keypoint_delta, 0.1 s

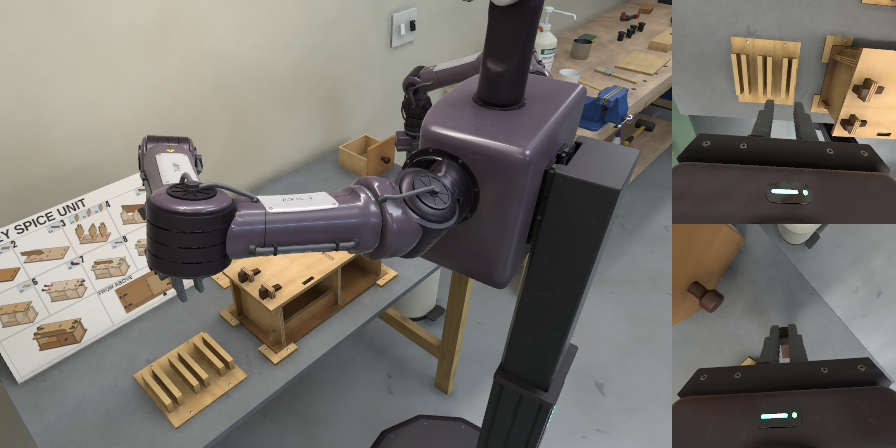R 226 844 1419, 0 100 0, 100 0 6, 11. L -285 691 723, 0 100 0, 72 0 69, 26. Base. Camera 901, -1 60 80, 100 1 0

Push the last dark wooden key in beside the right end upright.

R487478456511501502490501497 L500500500500500499500500499 B500500500
